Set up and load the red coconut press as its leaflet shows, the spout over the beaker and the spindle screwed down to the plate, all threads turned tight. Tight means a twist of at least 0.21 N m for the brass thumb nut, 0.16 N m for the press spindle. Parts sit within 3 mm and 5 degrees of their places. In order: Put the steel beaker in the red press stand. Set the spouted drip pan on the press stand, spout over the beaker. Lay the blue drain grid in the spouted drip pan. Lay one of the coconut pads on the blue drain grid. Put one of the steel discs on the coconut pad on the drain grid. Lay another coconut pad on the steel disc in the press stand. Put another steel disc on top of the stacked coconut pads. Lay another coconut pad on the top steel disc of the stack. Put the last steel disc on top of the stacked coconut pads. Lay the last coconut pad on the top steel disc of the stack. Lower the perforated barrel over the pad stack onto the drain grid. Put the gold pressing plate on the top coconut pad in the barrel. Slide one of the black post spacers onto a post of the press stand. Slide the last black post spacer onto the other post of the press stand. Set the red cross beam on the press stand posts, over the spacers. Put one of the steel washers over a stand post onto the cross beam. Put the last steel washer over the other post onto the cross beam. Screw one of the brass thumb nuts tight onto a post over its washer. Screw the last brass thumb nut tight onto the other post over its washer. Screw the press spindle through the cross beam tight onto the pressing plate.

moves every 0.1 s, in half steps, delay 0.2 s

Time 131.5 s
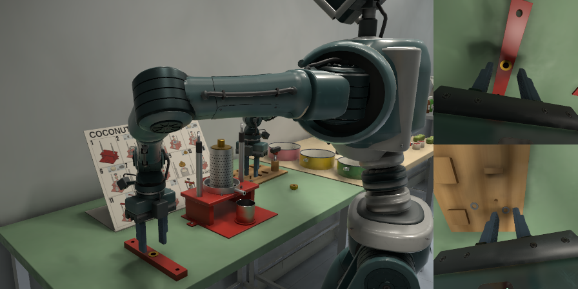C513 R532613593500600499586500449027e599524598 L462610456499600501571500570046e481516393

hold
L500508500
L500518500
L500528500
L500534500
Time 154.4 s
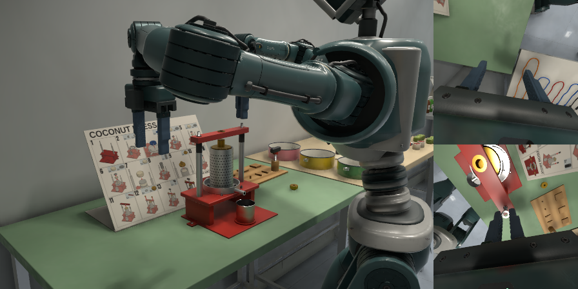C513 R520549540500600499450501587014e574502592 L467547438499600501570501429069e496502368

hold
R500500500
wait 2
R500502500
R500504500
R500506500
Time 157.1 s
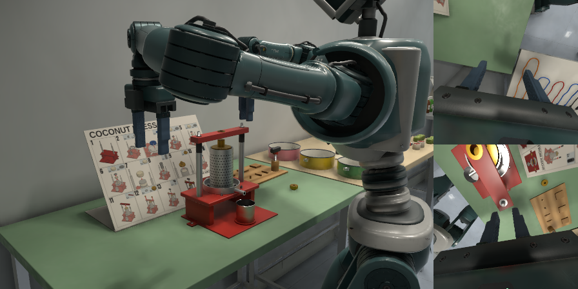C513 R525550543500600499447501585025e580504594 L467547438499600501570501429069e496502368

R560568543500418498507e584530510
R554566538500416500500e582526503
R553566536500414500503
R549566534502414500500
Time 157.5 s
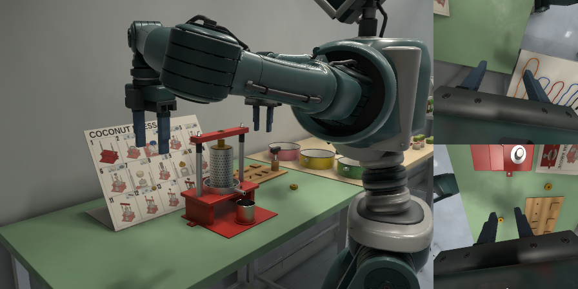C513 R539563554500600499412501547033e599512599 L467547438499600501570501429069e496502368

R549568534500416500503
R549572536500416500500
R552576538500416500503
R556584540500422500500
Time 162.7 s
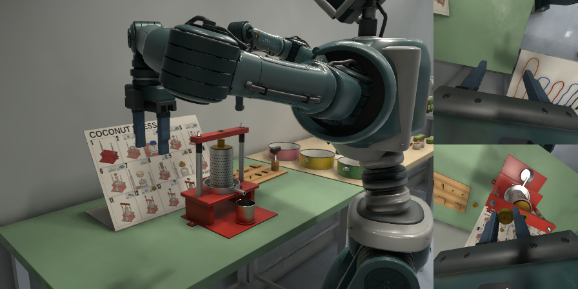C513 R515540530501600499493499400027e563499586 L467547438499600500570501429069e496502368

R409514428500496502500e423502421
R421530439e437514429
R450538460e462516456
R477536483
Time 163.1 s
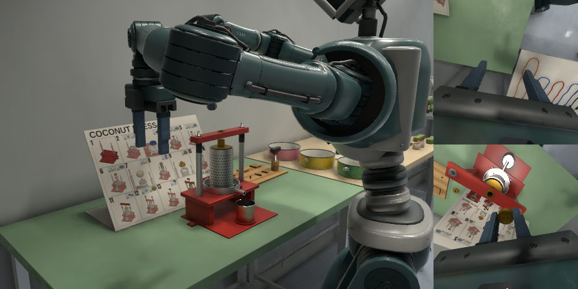C513 R495538514501600499500499400027e544496568 L467547438499600501570501429069e496502368

R494524498
hold
hold
hold
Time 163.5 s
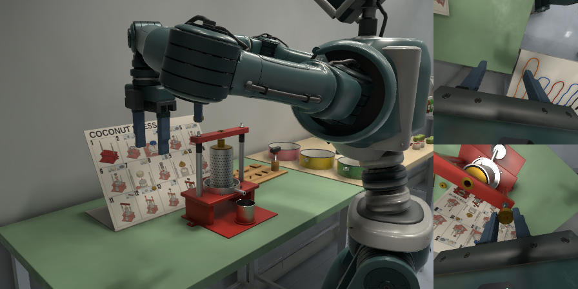C513 R488545508501600499500499400027e539499562 L467547438499600500570501429069e496502368

R500508502
R500516502
R500522500
R500524500
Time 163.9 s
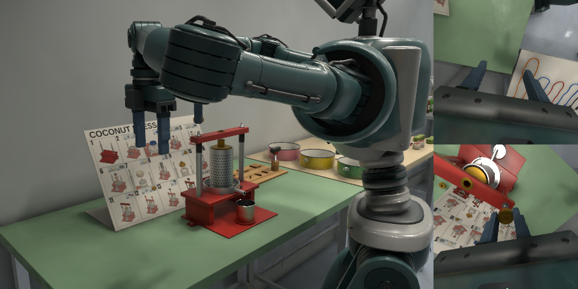C513 R488546508501600499500499400027e539499563 L467547438499600501570501429069e496502368

R500522500
R500518500
R500516500
R500514500500508500490
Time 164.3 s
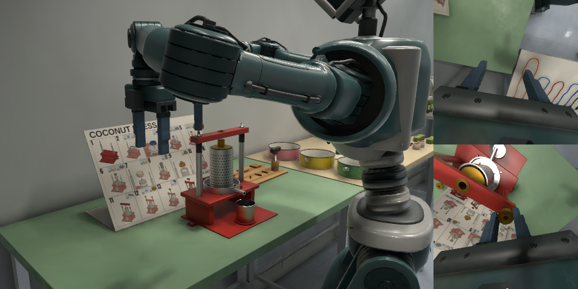C513 R488551508501600499500499400027e539502563 L467547438499600501570501429069e496502368

R500508500500544500500
R500500500500582500500
R500500500500602500500
R500500500500604500500e504486500
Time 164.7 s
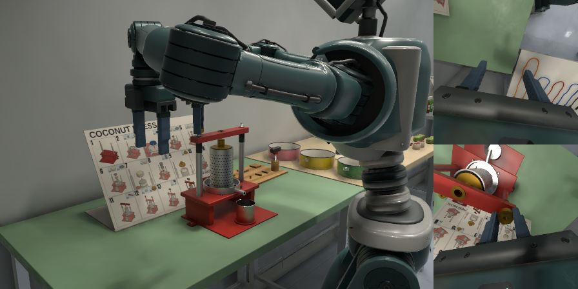C513 R488553508501600499478499402027e539503563 L467547438499600501570501429069e496502368

R500500500500606500500
R500500500500606500500
R500500500500606500500
R500500500500606500500
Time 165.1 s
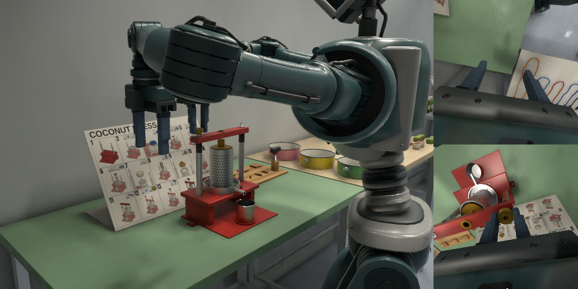C513 R488553508501600499416500446027e539500563 L467547438499600501570501429069e496502368

R500500500500606500500e504482498
R500500502500604500500
R500500502500604500500
R500500502500608500500
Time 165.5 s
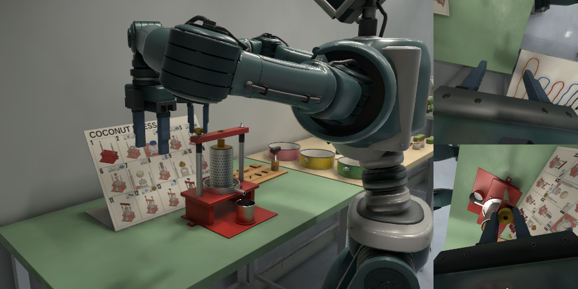C513 R488553508501600499402501520027e540498563 L467547438499600501570501429069e496502368

R500500502500606500500
R500500502500606500500e504480494
R500500502500606500500
R500500502500606500500
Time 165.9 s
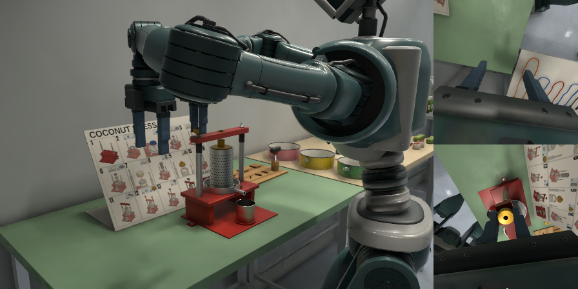C513 R488553508501600498444502583027e540495562 L467547438499600501570501429069e496502368

R500500502500606500500
R500500502500608500500
R500500502500606500500
R500500502500604500500e504476490
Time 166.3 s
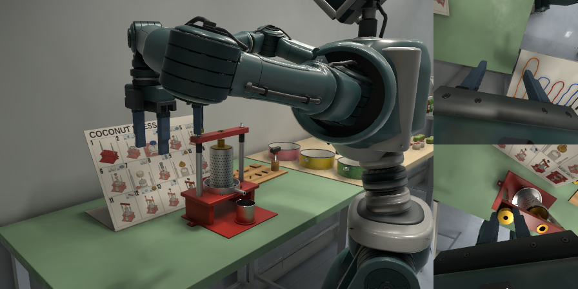C513 R488553508500600499519501598027e541491561 L467547438499600501570501429069e496503368

R500500502500606500500
R500500502500606500500
R500500502500604500500
R500500502500606500500
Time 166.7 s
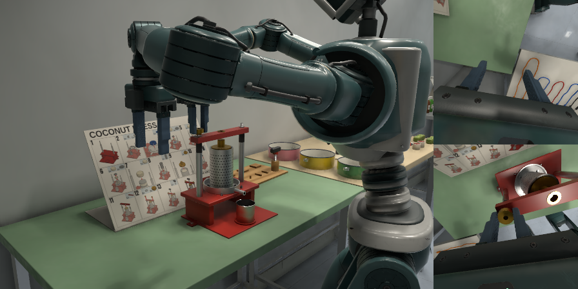C513 R488553508500600499583500556027e542486559 L467547438499600501570501429069e496502368

R500500502500606500500
R500500502500600500500e505474484
R500500502500564500500
R500500502500524500500
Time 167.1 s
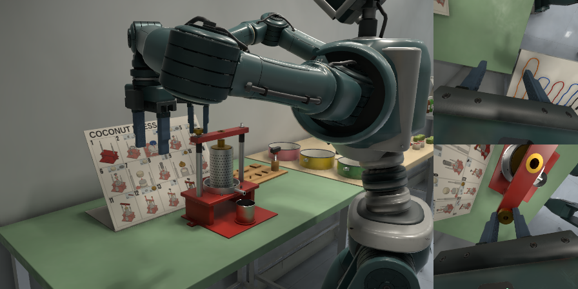C513 R488553508500600499598499482027e543482557 L467547438499600501570501429069e496502368

hold
hold
R500500502500498500510
R500500502500498500508
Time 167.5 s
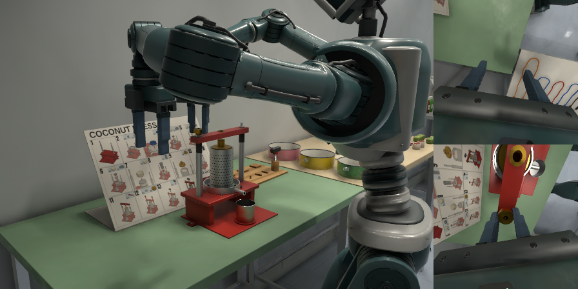C513 R488553508500600499593499463027e543480556 L467547438499600501570501429069e496502368

hold
hold
R500500500500492500500
R500500498500456500500
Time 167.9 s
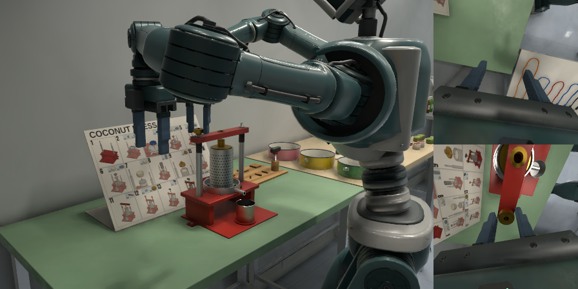C513 R488553508500600499593499464035e543480556 L467547438499600501570501429069e496502368

R500500498500418500500
R500500498500398500500
R500502498500394500500
R500502498500394500500
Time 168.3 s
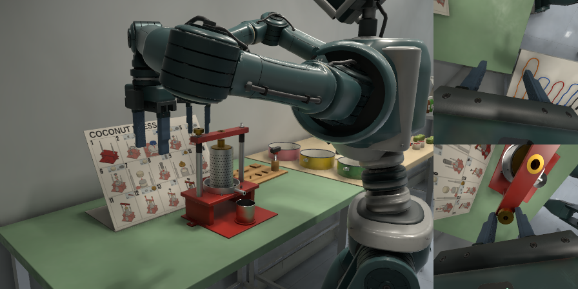C513 R488553508500600499600500504035e543482557 L467547438499600501570501429069e496502368

R500500500500392500500
R500500500500392500500
R500500500500394500500
R500500498500396500500
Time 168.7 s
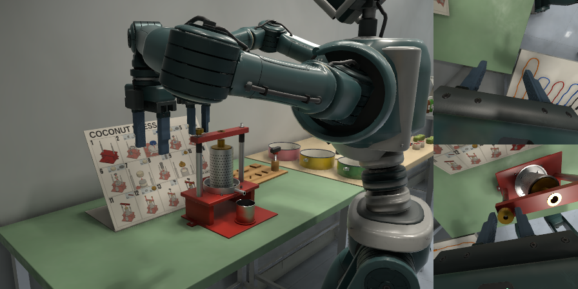C513 R488553508501600499568501574035e542487560 L467547438499600501570501429069e496502368

R500500498500394500500
R500500500500394500500e498512504
R500500500500394500500
R500500500500394500500
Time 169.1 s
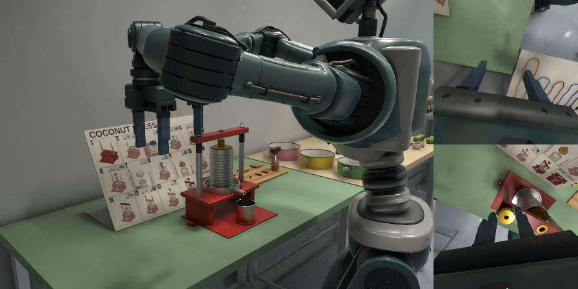C513 R488553507501600499496501600035e541492561 L467547438499600501570501429069e496502368

R500500500500394500500
R500500500500394500500
R500500500500392500500
R500502500498392500500
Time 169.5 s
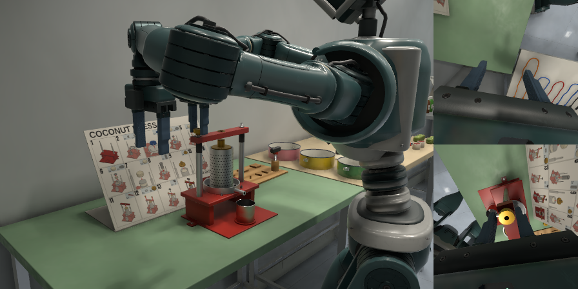C513 R488553508501600499427501568035e540495562 L467547438499600501570501429069e496502368

R498500500498394500500
R500500500500394500500
R500500500500394502500e498506500
R500500500500394500500
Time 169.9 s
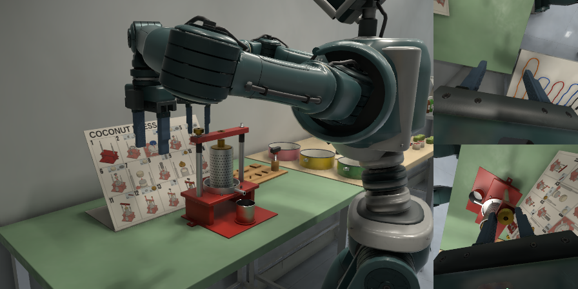C513 R488553508501600498400501496035e539499563 L467547438499600501570501429069e496502368

R500500500500392500500
R500500498500392500500
R500500500500394500500
R500500500500394500500
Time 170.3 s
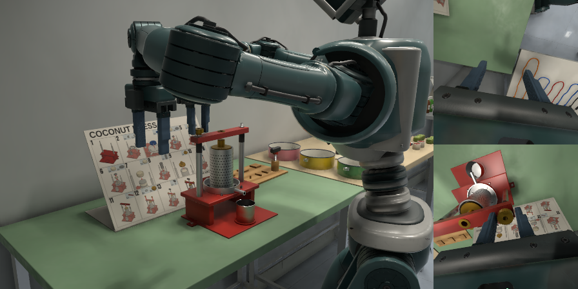C513 R488553508501600498432499427035e539501563 L467547438499600501570501429069e496502368

R500502500500394500496
R500500500500394500500
R500500500500400500500
R500500500500438500500
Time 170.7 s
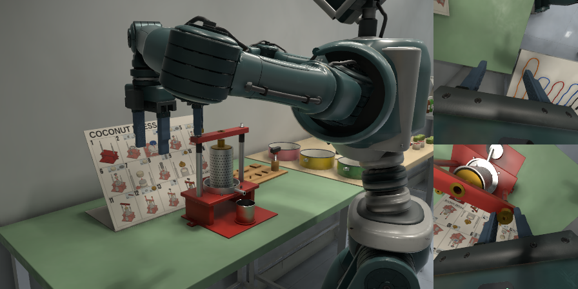C513 R488554508501600498504498400031e538504563 L467547438499600501570501429069e496502368

R500500498500478502500
hold
R500500500500500500487
hold
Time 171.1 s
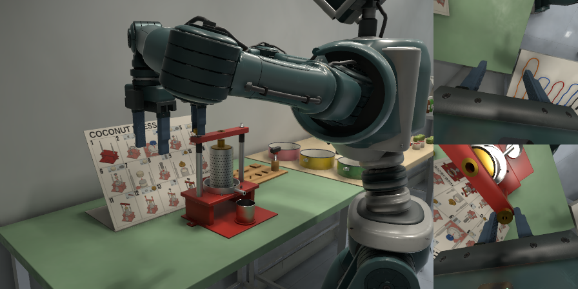C513 R488554508500600498540498409031e538505563 L467547438499600501570501429069e496502368

hold
hold
R502500498500506500500
R502500498500544500500e500490498
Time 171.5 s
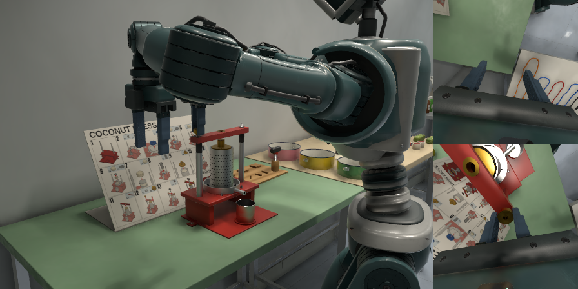C513 R488554508500600499540499408027e538505564 L467547438499600501570501429069e496502368

R502500498500586500500
R502500498500606500500
R502500496500608498500
R502500496498610500500
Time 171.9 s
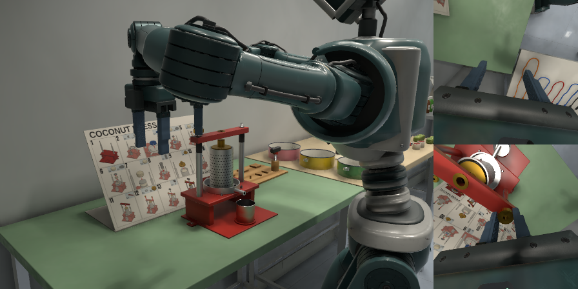C513 R488554508500600499501499400027e539504564 L467547438499600501570501429069e496502368

R502500496500610500500e502484498
R502500496500610500500
R502500496498610500500
R500500496498610500500
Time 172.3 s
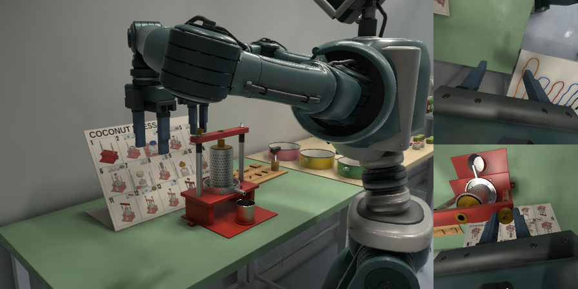C513 R488554508500600499429500430027e539502563 L467547438499600501570501429069e496502368

R500500496498608500500
R500500496498610500500e502482496
R500500496498610500500
R500500496500610500500
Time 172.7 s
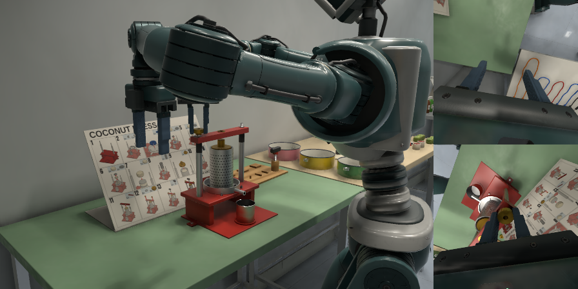C513 R488554508501600499400501502027e539499563 L467547438499600500570501429069e496502368

R500500496500610500500
R500500496500610500500
R498500496500610500500
R498500496500610500500e504480494
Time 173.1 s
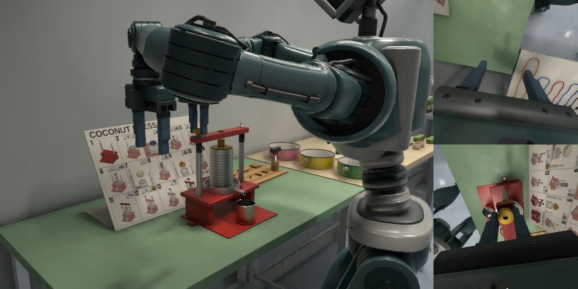C513 R488554508501600499432501574027e540496562 L467547438499600501570501429069e496502368

R498500498500610500500
R498500498500612502500
R498500498500612502500
R498500498500610500500e504476490
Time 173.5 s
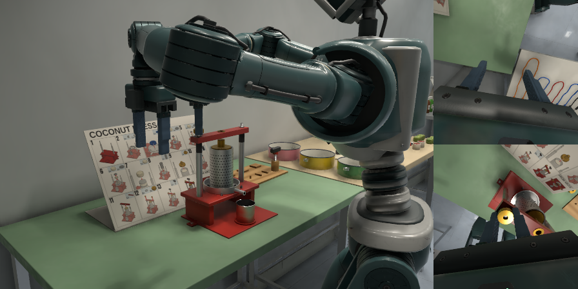C513 R488554508501600499506501600027e540492561 L467547438499600501570501429069e496502368

R498500498500610500500
R498500500500610500500
R498500500500610500500
R500500500500610500500
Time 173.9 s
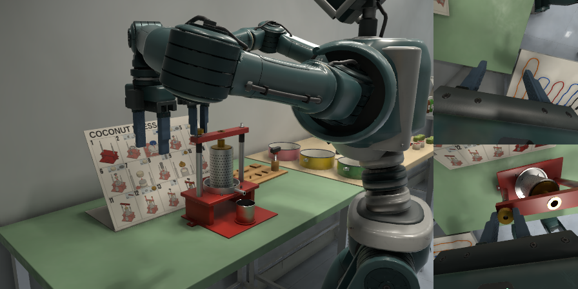C513 R488554508501600499576500565027e541488560 L467547438499600501570501429069e496502368

R500500500500608500500
R500500500500608500500e507472484
R500500500500602500500
R500500500500564500500
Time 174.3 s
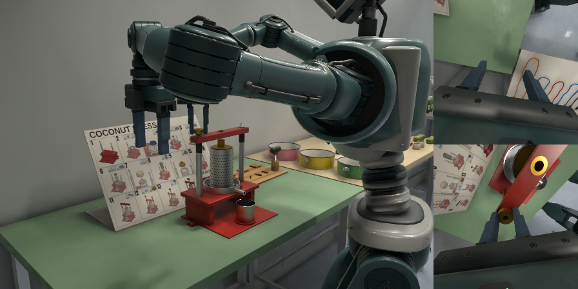C513 R488554508501600499600499491027e542483558 L467547438499600501570501429069e496502368

R500500500500524500500
hold
hold
R500500500500500500510
